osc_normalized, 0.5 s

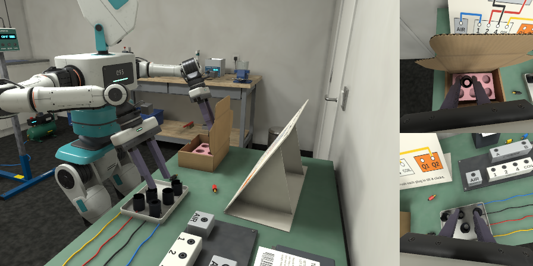R 552 -392 97, 43 2 -90, -32 -93 -17, 43. L 568 19 128, 42 -10 -90, 6 -99 14, 34. Base. Camera 913 -985 479, -35 87 -33, 93 37 0

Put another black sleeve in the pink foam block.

[0.022, -0.208, -0.107, -0.266, -0.017, 0.085, 0.33, 0.079, 0.116, -0.290, 0.204, -0.078, -0.012, 0.63, 0.000, 0.000, 0.000]
